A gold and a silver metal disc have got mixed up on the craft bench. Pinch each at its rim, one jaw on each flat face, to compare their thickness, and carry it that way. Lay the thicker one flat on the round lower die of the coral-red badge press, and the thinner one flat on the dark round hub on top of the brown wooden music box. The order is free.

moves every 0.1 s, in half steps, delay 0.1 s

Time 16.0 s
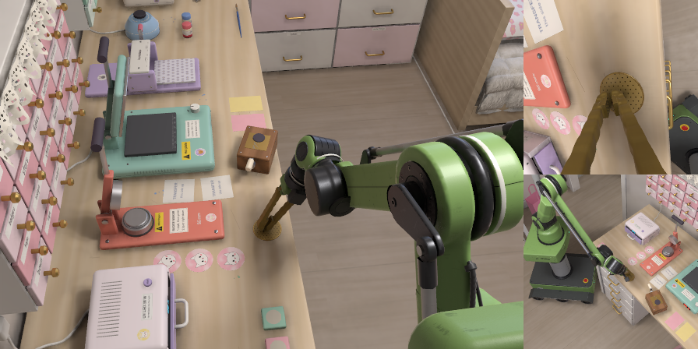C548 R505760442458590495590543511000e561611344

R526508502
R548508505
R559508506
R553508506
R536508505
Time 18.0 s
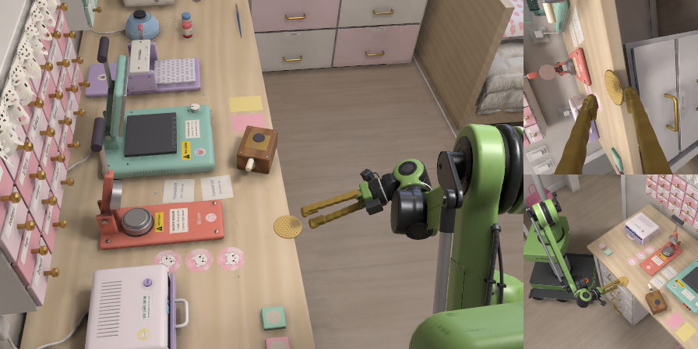C548 R532757445408539490538592505040e587629369

hold
hold
R486504499500498500500
R472512496
R466516496
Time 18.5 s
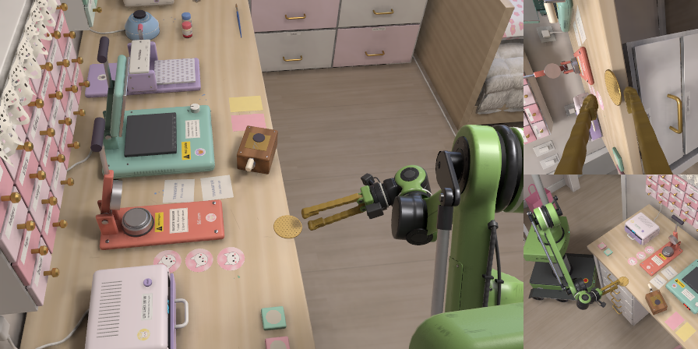C548 R530758445408538489537593505040e585630370

R472510494498500500500
R482500497
R496488498
R504482500
R502482500
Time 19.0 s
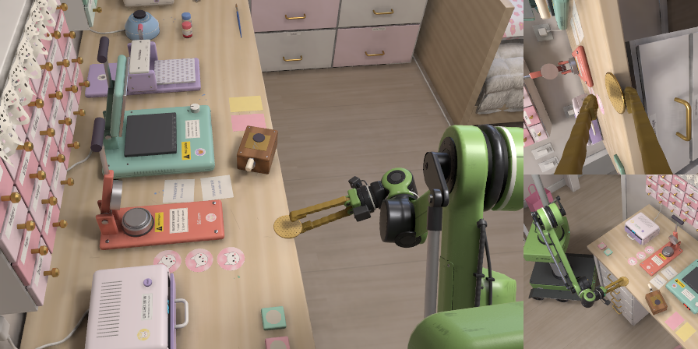C548 R524759444408538489537593504040e583630370

hold
hold
hold
R502498498500500502460
hold
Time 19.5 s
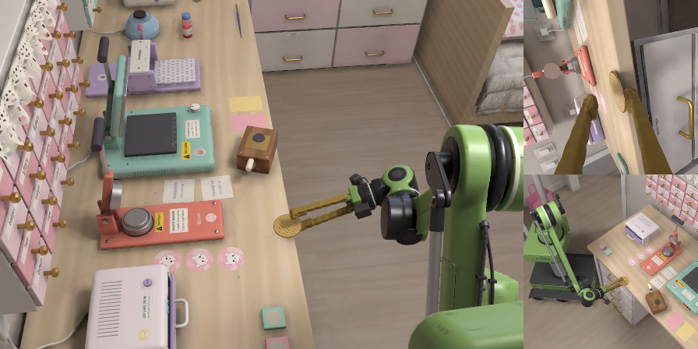C548 R524757444408538489537593504040e583629369

hold
hold
R502498500
hold
hold
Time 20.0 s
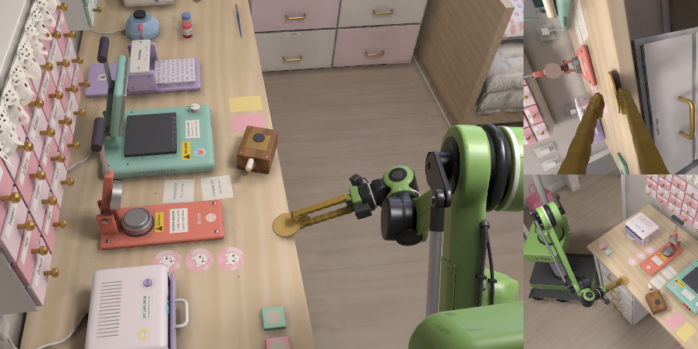C548 R524757444408537489537593504011e583629369

hold
hold
hold
hold
hold
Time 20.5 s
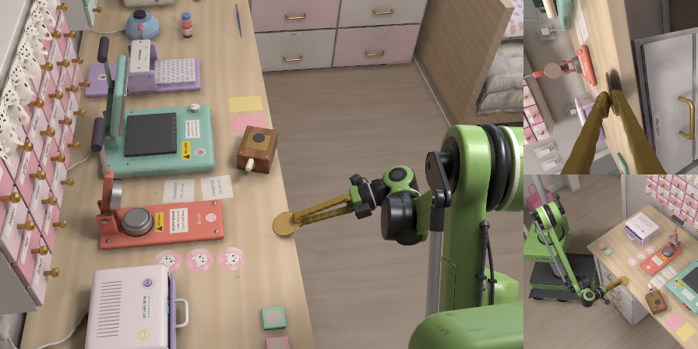C548 R524757444408537489537593504000e583629369

R494486504
R483464515500502500500
R483448537500506500500
R493444569502510500500
R502444590502512500500
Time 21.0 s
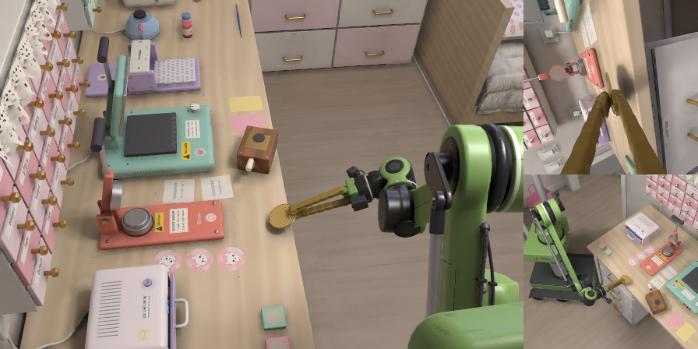C548 R522750450408538491538593503000e581626366

R507446598500514502500
R505450598500516502500
R503454602500516502500
R497458602502516502500
R493464605502516502500
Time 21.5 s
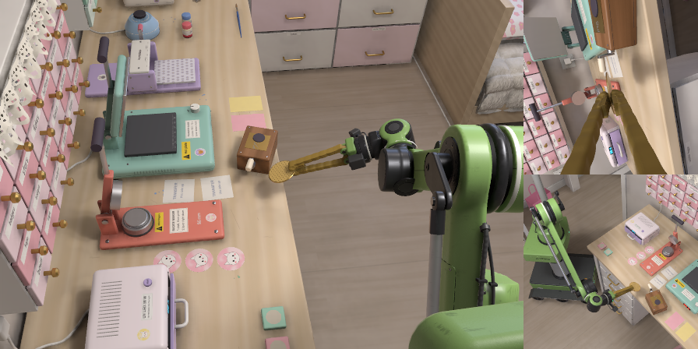C548 R522738474408538500538592499000e581627367

R487470603500516502500
R483480601500516502500
R482486589502514502500
R483492569502512502500
R489494541
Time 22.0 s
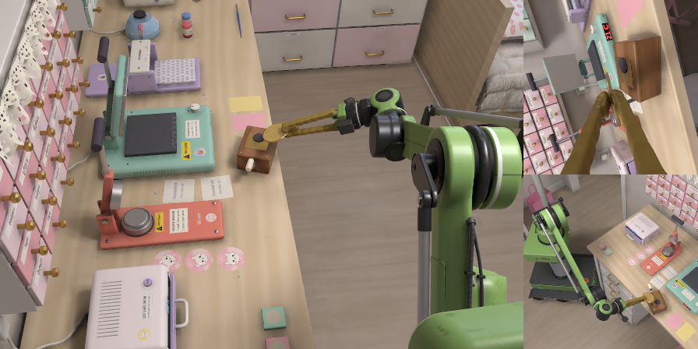C548 R518732500408538511537593495000e579634374

R495498516
R500498502500502500500
R502498498500502500500
hold
hold
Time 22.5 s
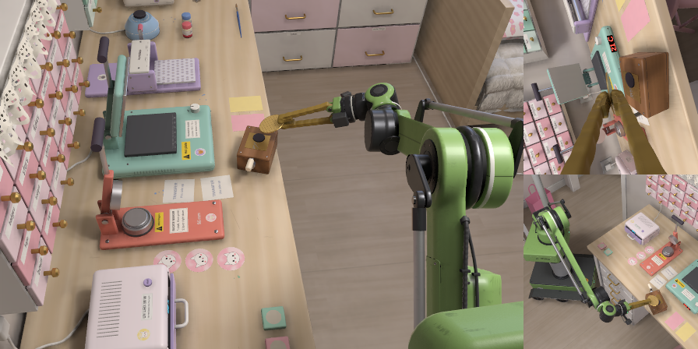C548 R516731505408537515537593494000e578635375

R498518500
R494538502
R490548505
R492542503
R496528500
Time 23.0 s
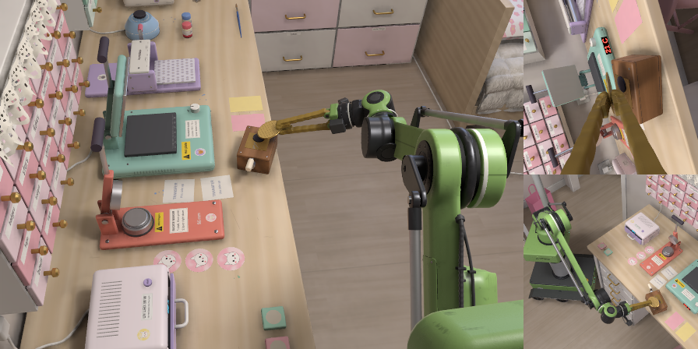C548 R515739506408537515536593494000e577640379

R500514500502502500524
R502510500
R500514500500500498500
R498516500
R498514498
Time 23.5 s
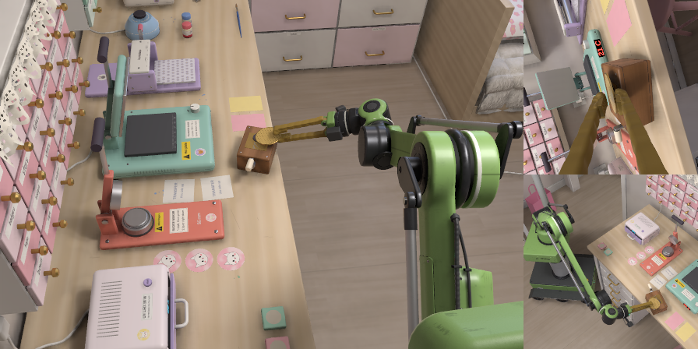C548 R514744506408537515537593494016e577642381

R500516498
R502516498
R512508497
R522498496
R524488494
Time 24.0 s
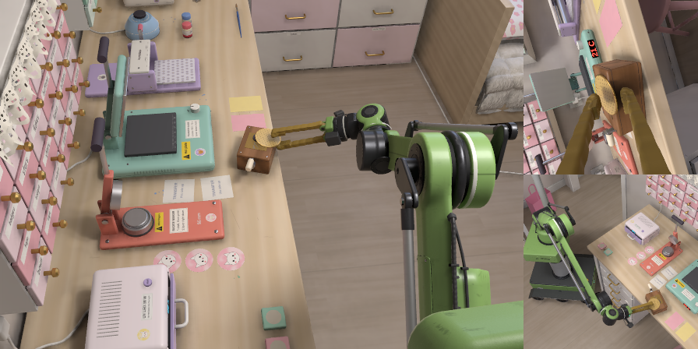C548 R515748506409538515537593494030e578644382

R516482497
R506478498
R496478500
R486482501
R478488504
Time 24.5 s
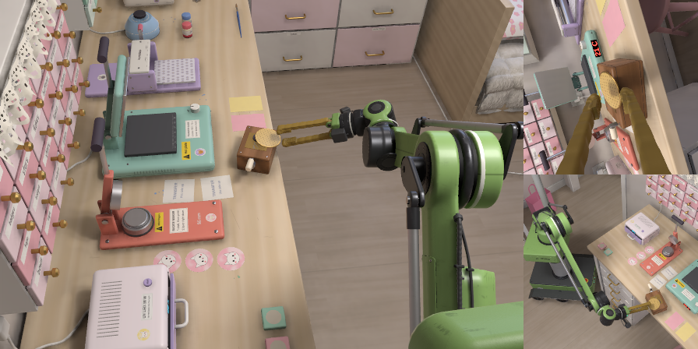C548 R517743506409538515537593494030e578641380

R476490504
R478492504
R480494501
R482498501
hold
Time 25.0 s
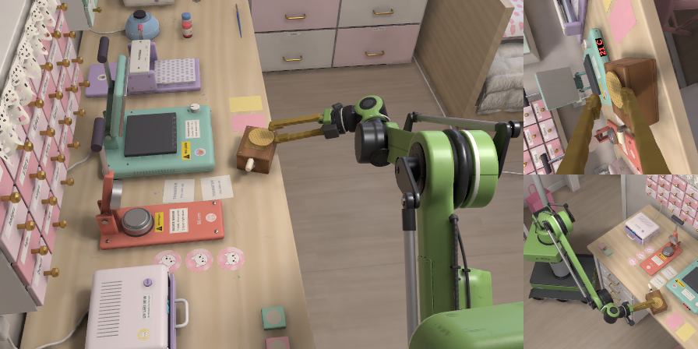C548 R511742507409538515537593494029e575641380

R494502500
hold
hold
R526484494500500502540
R555468490500500502540
R581452484500500502540
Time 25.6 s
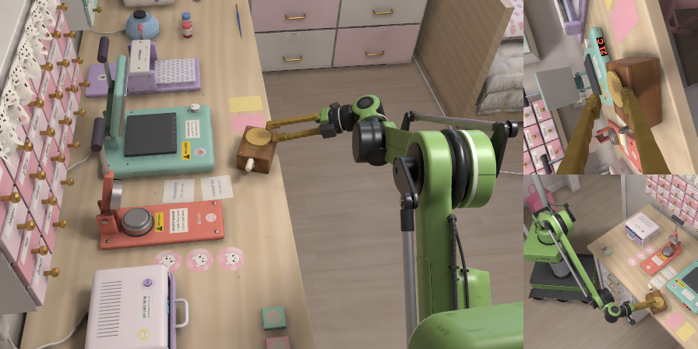C548 R513740506409537515537593494031e578639378

R583450486500500500540
R571456487500500500540
R551468490500500500540
R526484494500500500536
hold
